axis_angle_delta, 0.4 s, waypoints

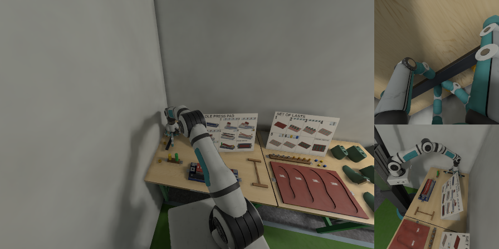R 742 125 828, 1 0 -100, 46 89 0, 21, tips 0 -18 132, 113 -36 129, 9 17 132, -9 17 132, -111 -36 131. Base. Camera 26 169 1634, 70 -16 -69, -23 -97 0

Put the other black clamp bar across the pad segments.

position: -4.9 1.1 5.0; rotation: 0.02 0.01 -1.00 24.0; gripper: 0.7; thumb: 0.0 1.3 -1.1; index: 0.1 0.0 -0.1; middle: -0.3 -1.1 -0.7; ring: 0.3 -1.1 -0.7; little: 0.0 0.0 0.0
base: 0.0 0.0 0.0
